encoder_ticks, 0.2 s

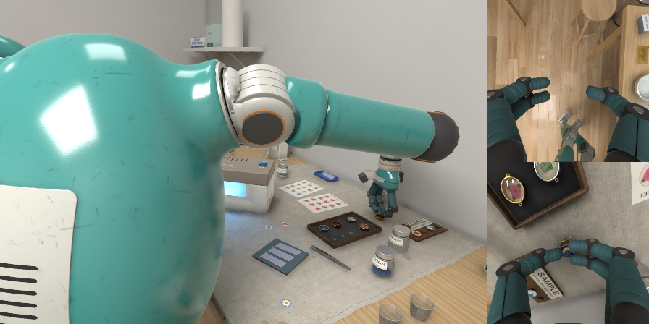R joints 45 78 -39 71 85 -76 -16, 460 -555 778, 0 0 -100, 96 30 0, 9, tips 0 -16 129, 12 9 130, -12 10 130. L joints 57 119 -47 135 -100 66 -2, 378 441 983, 34 25 -91, 64 -77 2, 50, tips 0 34 131, 12 -32 132, -12 -33 132. Torso joints 452. Base. Camera -426 -311 1226, 92 19 -33, 20 -98 1
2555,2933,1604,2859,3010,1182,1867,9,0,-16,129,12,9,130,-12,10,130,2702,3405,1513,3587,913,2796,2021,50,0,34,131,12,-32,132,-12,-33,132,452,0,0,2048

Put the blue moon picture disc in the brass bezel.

2553,2929,1603,2855,3007,1188,1866,0,0,-14,128,12,8,129,-12,8,129,2702,3405,1513,3587,913,2796,2021,50,0,34,131,12,-33,132,-12,-33,132,452,0,0,2048
